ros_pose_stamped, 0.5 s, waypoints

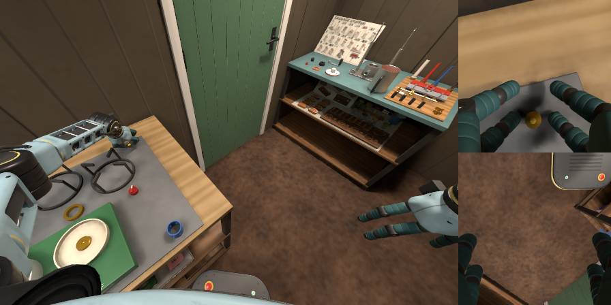R 274 -348 220, -1 0 -100, 0 100 0, 112, tips 19 -66 131, 19 66 131, -19 66 131, -19 -66 131. L 619 544 33, 43 26 -87, 52 -86 0, 29, tips 19 23 131, 19 -23 131, -19 -23 131, -19 23 131. Base. Camera 129 9 612, 63 7 -77, 11 -99 0
right_pose: {position: {x: 0.2741, y: -0.3478, z: 0.2196}, orientation: {x: 0.000, y: -1.000, z: 0.000, w: 0.003}}
right_gripper: {position: 0.1117}
right_thumb: {thumb_x: 0.0186, thumb_y: -0.0659, thumb_z: 0.1311}
right_index: {index_x: 0.0186, index_y: 0.0657, index_z: 0.1312}
right_middle: {middle_x: -0.0186, middle_y: 0.0657, middle_z: 0.1312}
right_ring: {ring_x: -0.0186, ring_y: -0.0657, ring_z: 0.1312}
left_pose: {position: {x: 0.6192, y: 0.5437, z: 0.0327}, orientation: {x: -0.931, y: -0.258, z: -0.250, w: 0.070}}
left_gripper: {position: 0.0289}
left_thumb: {thumb_x: 0.0187, thumb_y: 0.0226, thumb_z: 0.1312}
left_index: {index_x: 0.0186, index_y: -0.0225, index_z: 0.1309}
left_middle: {middle_x: -0.0186, middle_y: -0.0227, middle_z: 0.1311}
left_ring: {ring_x: -0.0186, ring_y: 0.0225, ring_z: 0.1311}
base: {forward: 0.0000, left: 0.0000, turn_left: 0.000}

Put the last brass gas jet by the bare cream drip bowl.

right_pose: {position: {x: 0.2742, y: -0.3477, z: 0.2196}, orientation: {x: 0.000, y: -1.000, z: 0.000, w: 0.003}}
left_pose: {position: {x: 0.6190, y: 0.5441, z: 0.0327}, orientation: {x: -0.931, y: -0.258, z: -0.250, w: 0.071}}
left_gripper: {position: 0.0161}
left_thumb: {thumb_x: 0.0187, thumb_y: 0.0169, thumb_z: 0.1312}
left_index: {index_x: 0.0186, index_y: -0.0174, index_z: 0.1309}
left_middle: {middle_x: -0.0186, middle_y: -0.0164, middle_z: 0.1311}
left_ring: {ring_x: -0.0186, ring_y: 0.0165, ring_z: 0.1311}
base: {forward: -0.0002, left: 0.0001, turn_left: 0.000}
